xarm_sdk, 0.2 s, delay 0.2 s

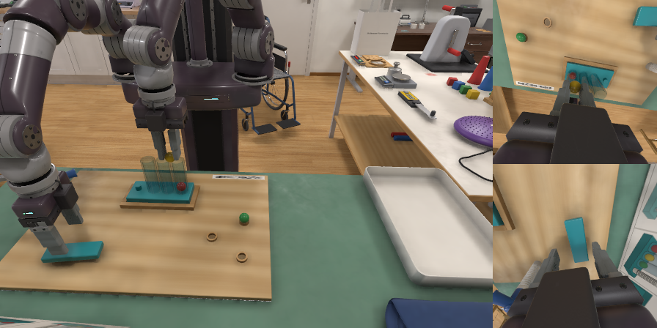R 578 -162 916, -1 0 -100, 99 14 -1, 65. L 420 17 1011, 0 1 -100, 1 -100 -1, 22. Base. Camera 932 214 1355, -81 -4 -58, -5 100 0
right.set_servo_cartesian([578.5, -162.1, 916.4, -179.3, -0.3, 98.0])
right.set_gripper_position(586)
left.set_servo_cartesian([420.5, 17.0, 1011.1, -179.5, 0.2, 0.5])
left.set_gripper_position(196)
base.move(0.0, 0.0, 0.0)

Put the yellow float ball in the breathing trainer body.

right.set_servo_cartesian([578.6, -162.1, 916.3, -179.3, -0.3, 98.0])
left.set_servo_cartesian([392.1, -16.0, 1010.6, -179.5, 0.3, 0.5])
left.set_gripper_position(2)
base.move(0.1, 0.0, 0.0)
